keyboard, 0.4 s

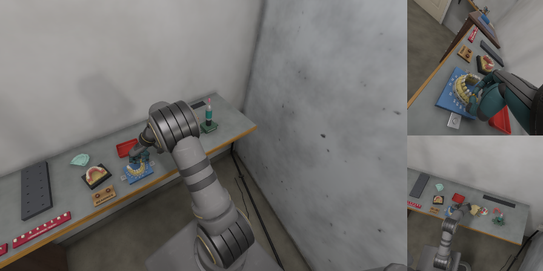R -265 648 438, 0 100 0, -96 0 -28, 1, tips 14 28 90, 16 47 92, 5 37 56. Base. Head -39 48. Camera 688, 0 74 67, 100 0 0

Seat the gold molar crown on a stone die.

> f1 w1 x1
